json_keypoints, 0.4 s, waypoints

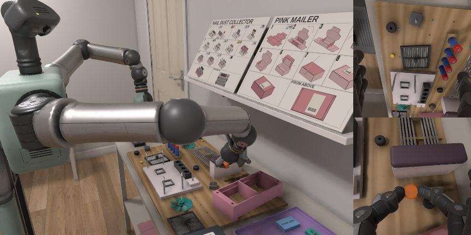R 660 -140 102, 15 63 -77, 99 -6 14, 15, tips 0 -18 145, 23 83 143, 0 15 146, -23 87 142. L 468 260 174, 0 -24 -97, 100 -1 0, 126, tips 0 76 145, 23 -74 147, 0 -74 147, -23 -74 147. Base. Camera 145 -936 614, 35 88 -32, 92 -39 -4
{"right": {"points": [642.9, -215.3, 193.9, 643.0, -139.1, 99.6, 678.0, -141.2, 104.5], "thumb": [0.0, -18.4, 144.6], "index": [23.0, 82.8, 143.3], "middle": [0.0, 14.7, 146.3], "ring": [-23.0, 86.6, 141.6]}, "left": {"points": [468.5, 288.1, 291.0, 541.1, 258.8, 174.3, 395.0, 260.3, 174.5], "thumb": [0.0, 75.7, 144.9], "index": [23.0, -74.0, 146.6], "middle": [0.0, -74.0, 146.6], "ring": [-23.0, -74.0, 146.6]}, "base": [0.0, 0.0, 0.000]}

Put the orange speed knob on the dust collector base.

{"right": {"points": [585.3, -210.8, 206.6, 553.0, -143.0, 112.4, 571.8, -134.5, 114.4], "thumb": [0.0, -3.6, 138.6], "index": [23.0, 79.6, 144.8], "middle": [0.0, -8.1, 136.3], "ring": [-23.0, 89.1, 140.3]}, "left": {"points": [468.2, 288.1, 290.6, 540.8, 258.7, 173.9, 394.7, 260.2, 174.1]}}
